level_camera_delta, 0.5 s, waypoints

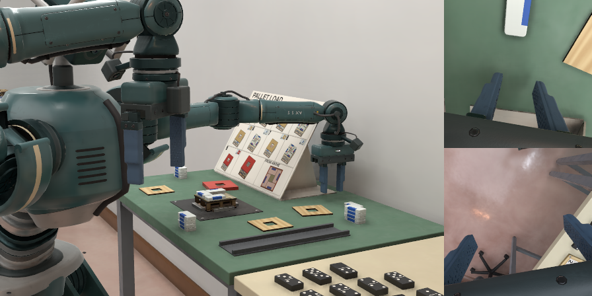R -91 184 858, 0 100 0, 39 0 92, 110. L 301 417 1667, 0 100 0, -92 0 -39, 40. Base. Camera 456, 0 18 98, 100 0 0

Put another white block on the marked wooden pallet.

L551499426 B500500500
